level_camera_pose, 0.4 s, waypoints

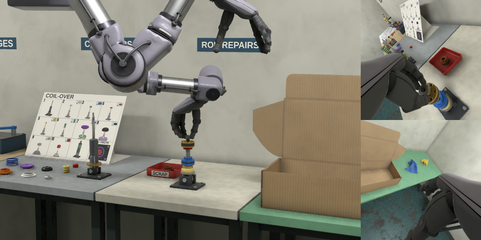R 146 23 1426, 0 100 0, 99 0 11, 96, tips 15 -12 123, 26 105 124, 5 106 125, -16 106 122, -40 102 103. L 27 323 1946, 0 100 0, 78 0 -63, 19, tips 15 -30 124, 22 -65 125, 5 -63 125, -12 -59 121, -31 -60 109. Base. Camera 1286, 0 14 99, 100 0 0
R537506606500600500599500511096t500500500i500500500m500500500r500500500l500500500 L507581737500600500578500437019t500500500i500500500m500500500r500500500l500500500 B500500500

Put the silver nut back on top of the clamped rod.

R537506607 L507582737500600500578500437003t502489497i499508498m500502499
